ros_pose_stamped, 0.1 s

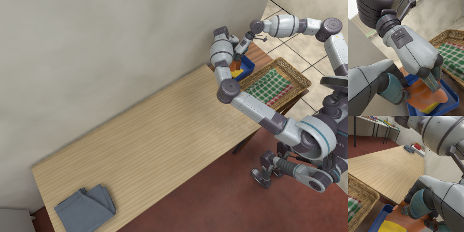R 787 -9 203, -1 0 -100, 0 100 0, 0, tips 21 47 154, 28 67 155, 9 66 156. L 879 -10 208, 0 0 -100, 0 100 0, 0, tips 21 -46 154, 28 -66 155, 3 -61 154. Base. Camera 144 966 1500, 37 -22 -90, -57 -82 -4
right_pose: {position: {x: 0.7868, y: -0.0093, z: 0.2034}, orientation: {x: -0.001, y: -1.000, z: 0.000, w: 0.004}}
right_gripper: {position: 0.0000}
right_thumb: {thumb_x: 0.0212, thumb_y: 0.0472, thumb_z: 0.1543}
right_index: {index_x: 0.0281, index_y: 0.0671, index_z: 0.1550}
right_middle: {middle_x: 0.0090, middle_y: 0.0661, middle_z: 0.1559}
left_pose: {position: {x: 0.8787, y: -0.0105, z: 0.2077}, orientation: {x: 0.001, y: 1.000, z: -0.001, w: 0.001}}
left_gripper: {position: 0.0000}
left_thumb: {thumb_x: 0.0215, thumb_y: -0.0464, thumb_z: 0.1537}
left_index: {index_x: 0.0284, index_y: -0.0662, index_z: 0.1548}
left_middle: {middle_x: 0.0032, middle_y: -0.0608, middle_z: 0.1544}
base: {forward: 0.0000, left: 0.0000, turn_left: 0.000}

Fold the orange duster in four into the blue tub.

right_pose: {position: {x: 0.7958, y: -0.0252, z: 0.2028}, orientation: {x: -0.002, y: -1.000, z: 0.001, w: 0.003}}
right_thumb: {thumb_x: 0.0265, thumb_y: 0.0879, thumb_z: 0.1355}
right_index: {index_x: 0.0290, index_y: 0.0420, index_z: 0.1434}
right_middle: {middle_x: 0.0073, middle_y: 0.0505, middle_z: 0.1475}
left_pose: {position: {x: 0.8877, y: -0.0261, z: 0.2069}, orientation: {x: 0.004, y: 1.000, z: 0.002, w: 0.004}}
left_thumb: {thumb_x: 0.0263, thumb_y: -0.0841, thumb_z: 0.1365}
left_index: {index_x: 0.0287, index_y: -0.0420, index_z: 0.1435}
left_middle: {middle_x: 0.0074, middle_y: -0.0483, middle_z: 0.1483}
base: {forward: 0.0001, left: -0.0001, turn_left: 0.000}
